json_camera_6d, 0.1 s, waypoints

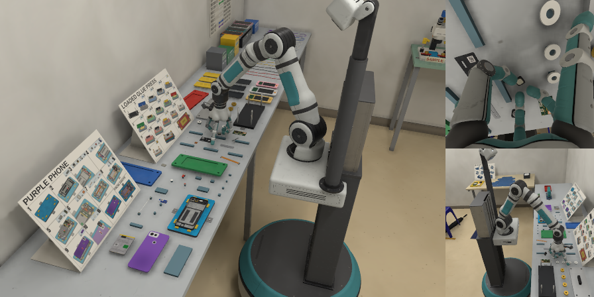R -14 -79 1912, -1 81 58, 100 0 2, 25, tips 0 -20 132, 109 -35 133, 12 17 133, -12 17 133, -112 -36 130. Base. Camera 1033, 1 -82 -57
{"arm": {"position": [-0.014, -0.079, 1.912], "rotation": [-0.017, -0.583, 0.812, 1.000, 0.000, 0.020], "gripper": 0.025, "thumb": [0.000, -0.020, 0.132], "index": [0.109, -0.035, 0.133], "middle": [0.012, 0.017, 0.133], "ring": [-0.012, 0.017, 0.133], "little": [-0.112, -0.036, 0.130]}, "base": [0.000, 0.000, 0.000]}

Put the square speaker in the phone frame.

{"arm": {"position": [-0.015, -0.072, 1.920], "rotation": [-0.013, -0.586, 0.810, 1.000, 0.001, 0.017], "gripper": 0.024, "thumb": [0.000, -0.021, 0.132], "index": [0.112, -0.037, 0.129], "middle": [0.012, 0.017, 0.132], "ring": [-0.012, 0.017, 0.133], "little": [-0.112, -0.036, 0.130]}, "base": [0.000, 0.000, 0.000]}
